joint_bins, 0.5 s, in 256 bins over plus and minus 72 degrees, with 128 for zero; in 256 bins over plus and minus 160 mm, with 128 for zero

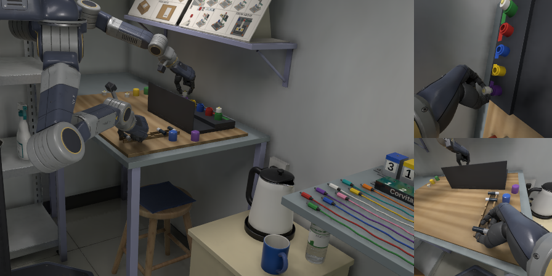R joints 103 49 -137 127 39 -32 50, 324 -56 879, -6 71 -70, 100 9 0, 12, tips 15 28 124, 15 67 125, 7 43 74, -10 40 66, -21 39 60. L joints 33 94 -110 68 68 -38 11, 687 221 935, 23 36 -90, -84 54 1, 8, tips 16 -30 124, 15 -62 125, 7 -45 63, -10 -43 56, -22 -42 51. Torso joints 578. Base. Camera -171 -1325 1368, 51 79 -34, 85 -51 8

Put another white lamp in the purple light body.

126 129 126 126 125 132 132 35 128 127 128 128 129 128 128 128 128 128 128 128 128 129 128 128 126 127 127 126 129 129 0 128 128 128 128 128 128 128 128 128 128 128 128 128 128 128 129 128 128 128
